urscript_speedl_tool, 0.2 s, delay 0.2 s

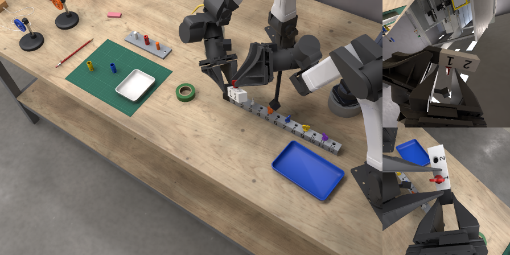R 11 932 762, 13 67 -73, -92 -20 -34, 24. L 33 895 749, -96 -14 -22, 26 -56 -79, 33. Camera 1070, -8 82 56, 100 10 0

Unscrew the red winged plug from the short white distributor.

speedl(in_tool([0.007, 0.001, 0.000, 0.07, 0.01, -0.32]), a=5) # right
rq_move(206) # right
speedl(in_tool([-0.032, 0.007, 0.001, 0.39, -0.13, 0.01]), a=5) # left
rq_move(144) # left
